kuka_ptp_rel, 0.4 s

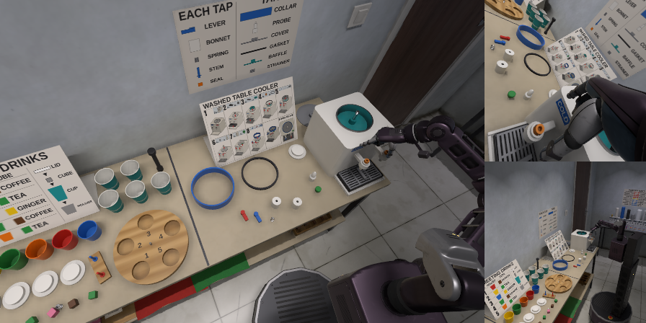R joints 105 66 -87 98 114 -67 -22, 496 -227 249, 4 6 -100, 59 81 8, 60, tips 13 -10 103, 13 87 104, 5 37 62, -8 33 56, -18 33 50. Torso joints 553. Base. Camera 70 348 988, 52 -11 -85, -17 -98 2

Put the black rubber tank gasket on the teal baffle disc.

PTP_REL {A1 4.24, A2 -6.93, A3 -3.63, A4 6.11, A5 -8.48, A6 5.84, A7 20.27}
GRIP(31.0)
SET_thumb({thumb_x 0.2, thumb_y 18.9, thumb_z -12.7})
SET_index({index_x 0.2, index_y -16.8, index_z -12.3})
SET_torso({t1 -0.8})
